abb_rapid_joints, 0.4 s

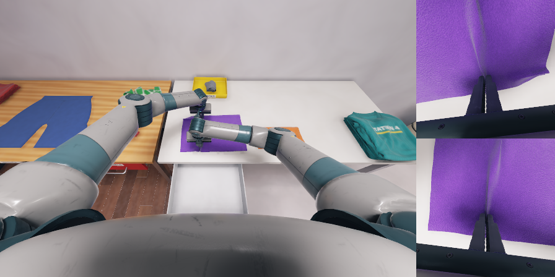R joints 51 9 -84 89 39 -86 79, 554 48 817, 21 0 -98, 1 -100 0, 4. L joints 68 6 -101 50 68 -57 -126, 768 46 817, 26 0 -97, 0 100 0, 4. Torso joints 855. Base. Head 0 57. Camera 125 0 1566, 54 0 -84, 0 -100 0
T_ROB_R: MoveAbsJ [50.8,9.4,-84.0,89.3,39.4,-85.6,78.7], vmax, fine, tool0;
T_ROB_R: g_MoveTo 3.8;
T_ROB_L: MoveAbsJ [68.5,6.1,-100.6,49.9,67.7,-57.0,-126.1], vmax, fine, tool0;
T_ROB_L: g_MoveTo 3.8;
Set_torso [854.8];
Set_base [0.0,0.0,0.0];
Set_head [0.0,57.3];

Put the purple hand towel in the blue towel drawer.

T_ROB_R: MoveAbsJ [51.4,9.8,-83.5,90.7,40.1,-86.9,79.0], vmax, fine, tool0;
T_ROB_R: g_MoveTo 0.0;
T_ROB_L: MoveAbsJ [69.3,6.6,-100.4,51.6,67.6,-58.1,-125.1], vmax, fine, tool0;
T_ROB_L: g_MoveTo 0.0;
Set_base [0.1,0.0,0.0];
Set_head [0.0,57.2];
